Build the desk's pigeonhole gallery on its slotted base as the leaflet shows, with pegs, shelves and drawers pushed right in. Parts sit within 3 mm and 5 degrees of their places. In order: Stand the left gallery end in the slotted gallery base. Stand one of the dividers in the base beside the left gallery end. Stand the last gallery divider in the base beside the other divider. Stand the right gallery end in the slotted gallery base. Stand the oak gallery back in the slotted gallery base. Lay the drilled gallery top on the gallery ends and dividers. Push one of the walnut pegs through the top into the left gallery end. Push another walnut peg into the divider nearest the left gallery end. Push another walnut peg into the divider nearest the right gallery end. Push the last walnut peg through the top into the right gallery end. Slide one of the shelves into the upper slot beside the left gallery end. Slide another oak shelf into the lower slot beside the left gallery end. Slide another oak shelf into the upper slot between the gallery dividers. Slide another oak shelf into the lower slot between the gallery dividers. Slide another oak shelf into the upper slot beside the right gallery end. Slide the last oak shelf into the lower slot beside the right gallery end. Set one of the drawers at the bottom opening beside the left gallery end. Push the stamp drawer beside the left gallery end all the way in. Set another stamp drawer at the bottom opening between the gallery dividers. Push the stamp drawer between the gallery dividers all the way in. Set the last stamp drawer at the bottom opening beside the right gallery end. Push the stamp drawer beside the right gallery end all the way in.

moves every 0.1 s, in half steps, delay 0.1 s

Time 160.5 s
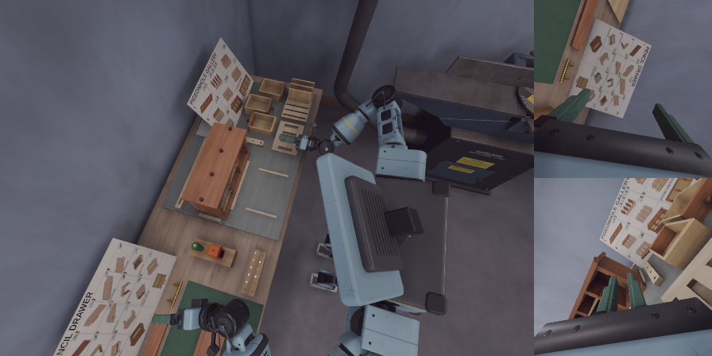C568 R508763410404500529519573566018e619719420 L421714228411546498454411500110e502711163

R565504578534500491500
R565504578534500491500
R563504578534500491500
R563504578536500491500e545486480
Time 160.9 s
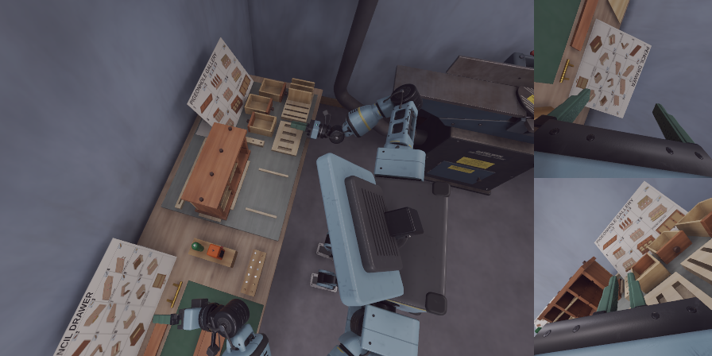C568 R523764427404500529525552582018e634714416 L421714228411546498454411500110e502711163

R563504578536500491500
R565504578534500491500
R565506576534500489500
R563506578534500491500
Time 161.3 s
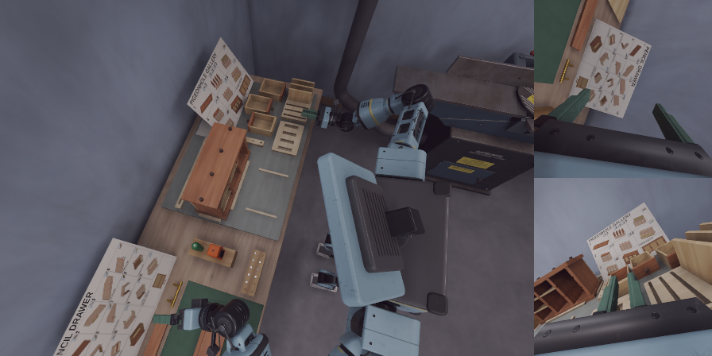C568 R537765444404500528527526593018e642711412 L421714228411546498454411500110e503711163

R557516580528500491500
R551526578522502493500
R537536569516502495500
R524540555
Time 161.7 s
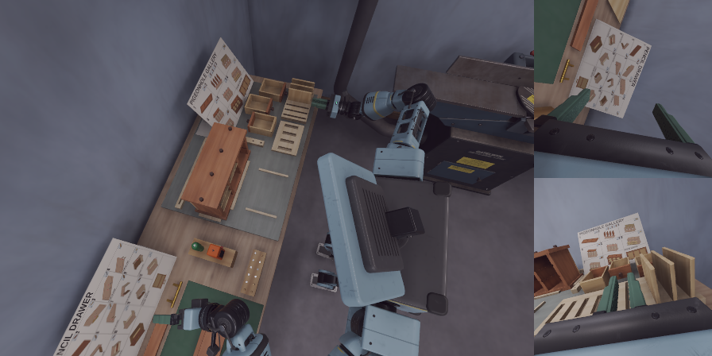C568 R550769462404500528528503596018e640710412 L421714228411546498454411500110e503711163

R513534538502500500500
R507522524
R502512512
R502506506
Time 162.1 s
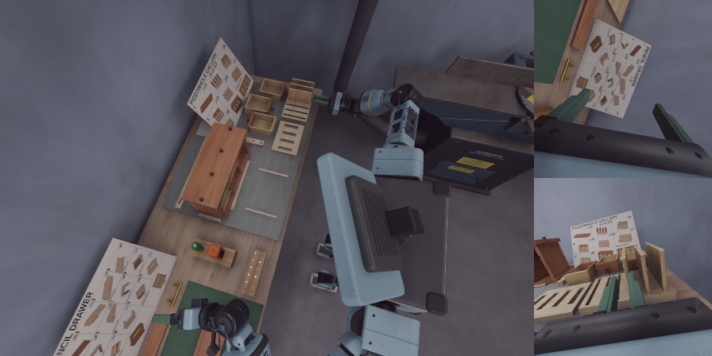C568 R554776471404500528528500596018e633714416 L421714228411546498454411500110e502711163

hold
hold
hold
R492508504
